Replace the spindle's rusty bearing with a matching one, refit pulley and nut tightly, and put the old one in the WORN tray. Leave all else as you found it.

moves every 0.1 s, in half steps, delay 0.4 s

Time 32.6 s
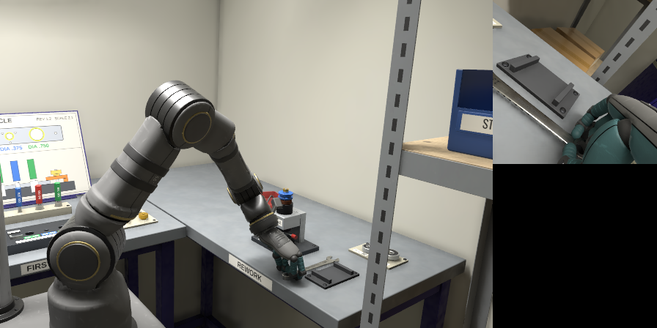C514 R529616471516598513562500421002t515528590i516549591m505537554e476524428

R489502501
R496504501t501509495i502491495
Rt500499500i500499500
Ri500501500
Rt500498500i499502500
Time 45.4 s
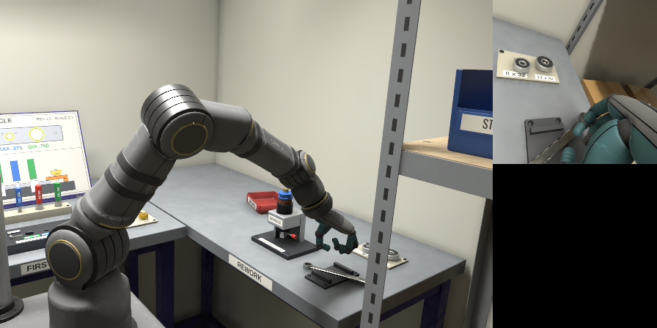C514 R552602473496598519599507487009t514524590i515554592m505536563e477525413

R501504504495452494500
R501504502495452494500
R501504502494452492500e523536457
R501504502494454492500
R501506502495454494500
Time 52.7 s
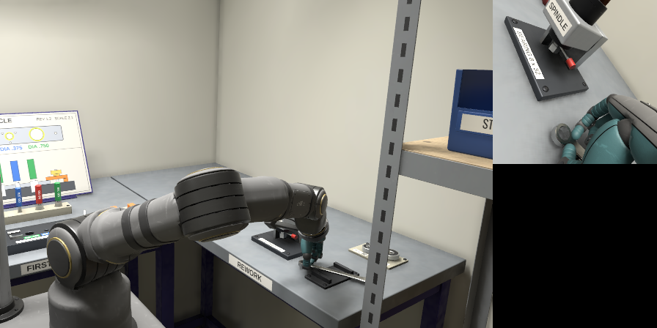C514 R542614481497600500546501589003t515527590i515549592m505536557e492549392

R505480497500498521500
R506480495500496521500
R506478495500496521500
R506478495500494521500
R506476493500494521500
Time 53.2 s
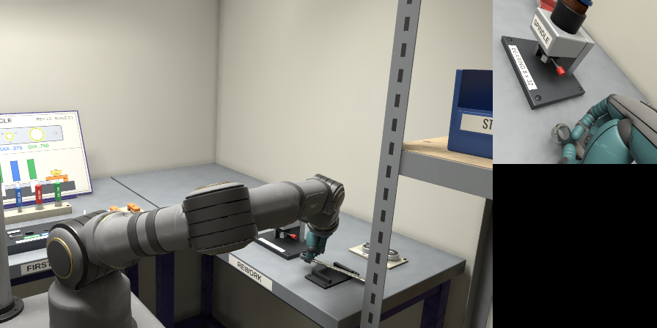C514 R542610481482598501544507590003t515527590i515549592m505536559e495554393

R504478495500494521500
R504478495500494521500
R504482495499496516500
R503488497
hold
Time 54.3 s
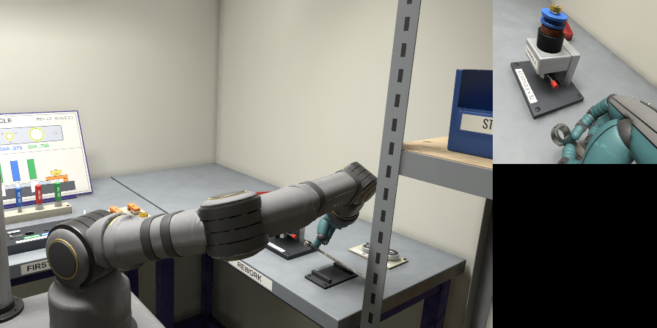C514 R543603479459591499535517592003t515527590i515549592m505536559e499558399

R499498496493468502500
R499498496495468503500t500505498i501493496e511516534
R499500496496470501500
R498500493496470501500
R498498493496470501500t500507497i501492495m500500499
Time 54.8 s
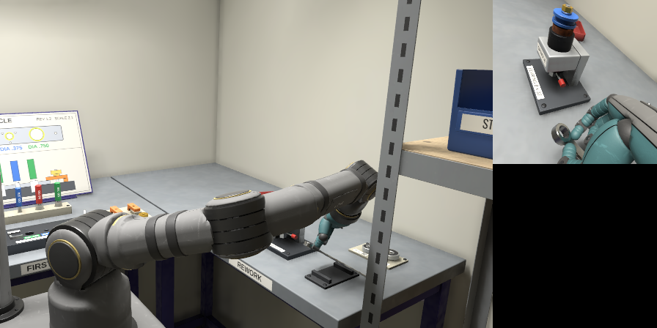C514 R542603478459591491523520595002t515528590i515549593m505536559e501560404

R498498491498468501500
R497498489498468499500t500508497i502490495
R498500487500468500500
R498500487500468500500t501509496i502489494m500500499
R498500487500470500500
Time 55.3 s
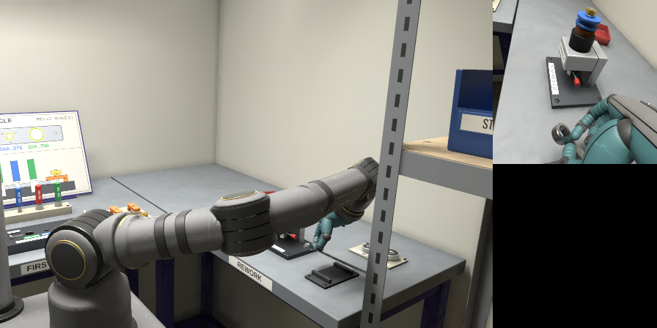C514 R542603476462590479501523597002t515528590i515549592m505536559e503562411

R498500487498470499500t501510495i503488492
R498498487498470499500
R500498487500470500500t501511494i503487491m500501499
R500498487500470500500
R500500487499472502500t501512494i503486490m500500499
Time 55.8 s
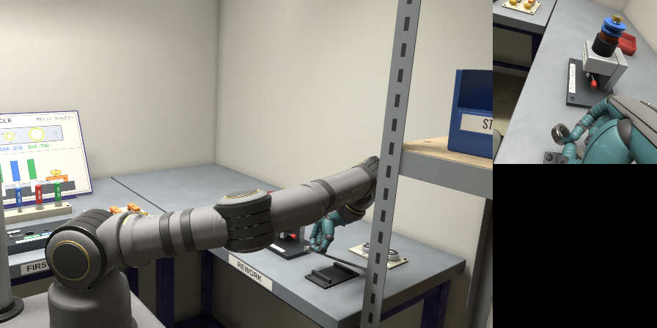C514 R542603474468590470478524595002t515528590i515548593m506536557e504563416

R500500487499472502500
R500500485500472500500i503485489m500500499
R500498487500474500500
R499498489500480500500t501512495i503484487m500500499
hold
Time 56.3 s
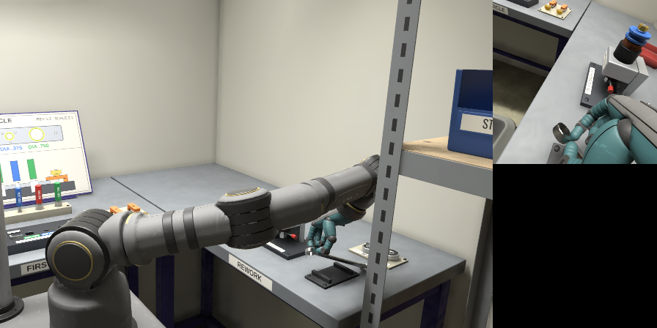C514 R542603471475590464458524588001t515529588i515548593m506537556e504564421

Rt501513495i504483486m500500499
hold
Rt501514494i504482485m500501499
hold
R500504500501500496500t502515494i505481484m500500499
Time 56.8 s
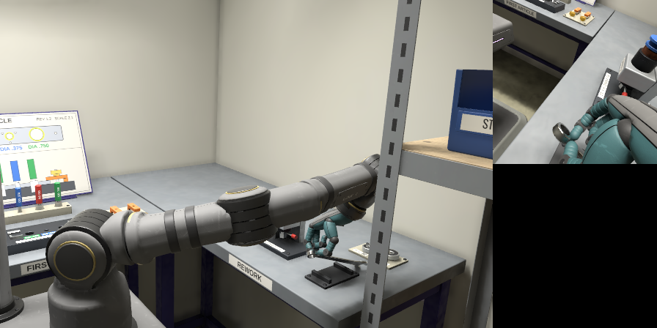C514 R542603468481590460444524579001t515530588i516548593m506537555e504564424

R496510499505500491500e501502463
R495518496508500486500
R493522494510502482500i505480483m500500499
R493522494511500483500
R493518496511500483500
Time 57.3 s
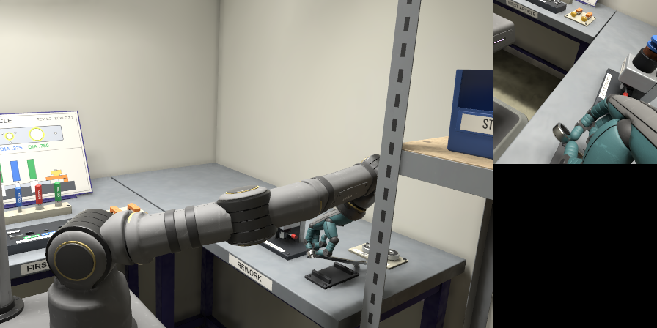C514 R542603468482590460444524579001t515530588i515548593m506538554e504564424

R495516496513500483500
R495516496513500483500
R497516497515500484500
R497514497515498484500
R499514498515498484500
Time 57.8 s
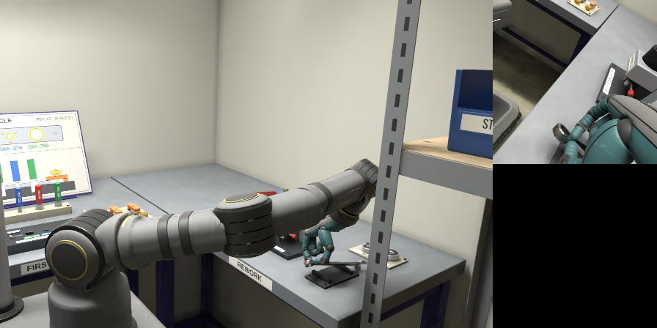C514 R541607468493594466447525581000t515530589i515549593m506538553e504563412

R499514498515498484500
R499512498513500485500t501507498i503488492
Rt499500500i500499500
Rt500499500i500501500
Rt500498500i500502500
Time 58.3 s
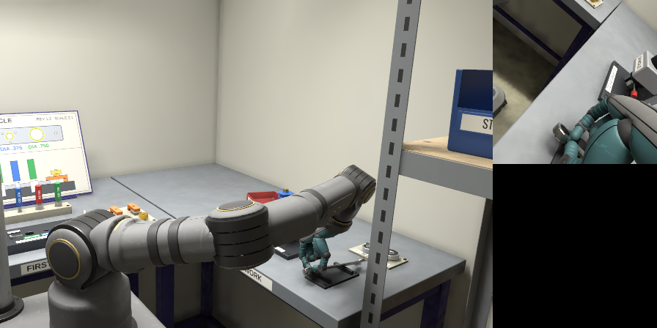C514 R541611467505597476449523583000t515530589i515549593m506538553e501563401

Rt500498500i500503500
Rt500498501i500503500
Rt500498501i500503500
Rt500499500i499503499m500500501
Rt499495502i499505499m500499505
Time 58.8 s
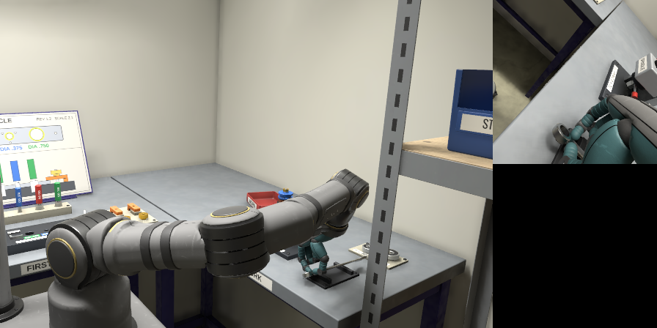C514 R541612467511598482451521584003t515528589i515549593m506538553e500564397

R500498500t499492502i499507499
Rt499494501m500500505
Ri500503499m500500505
hold
Rm500500503
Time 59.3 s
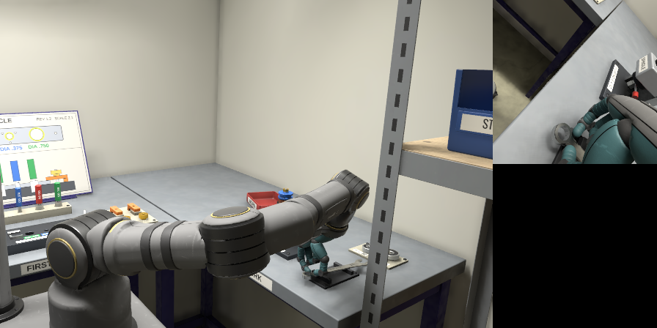C514 R541612467511598482451521584008t514525590i514555593m506537554e500564397

hold
R500498500
hold
R500496500
R500494500
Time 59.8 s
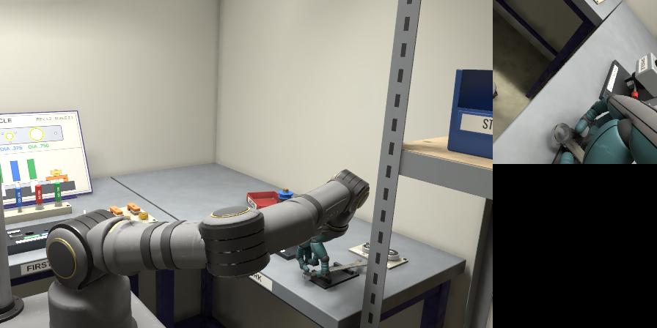C514 R541612467511598482451521584017t513519591i514560591m506537562e500564397

R500490500
R500486500
R500482500
R500476500
R502468501
R502460501
R500456500
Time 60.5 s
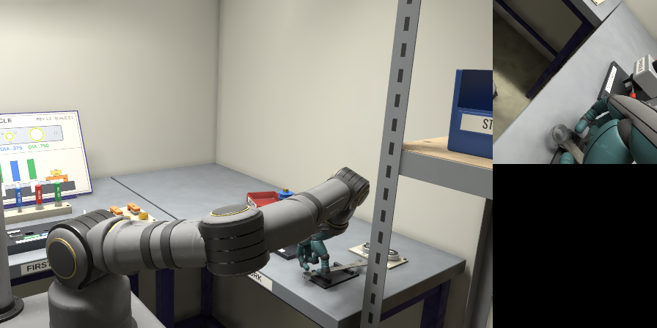C514 R541611467511598482451521584017t513519591i514560591m506537562e500563397

R500462500e499492504
hold
R500490500
hold
hold
